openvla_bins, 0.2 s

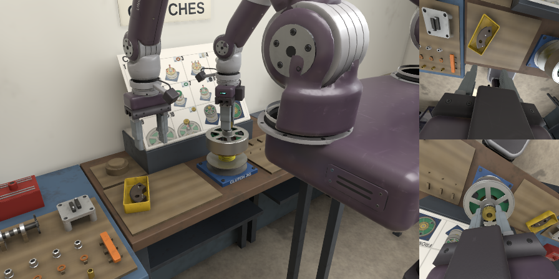R 53 -48 925, 2 90 44, -31 42 -85, 30. L -141 2 755, 0 90 44, 82 -26 52, 52. Base. Camera 532, -1 -90 -44

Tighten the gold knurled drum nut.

128 128 128 128 128 128 119 128 128 128 128 128 128 142 128 128 128
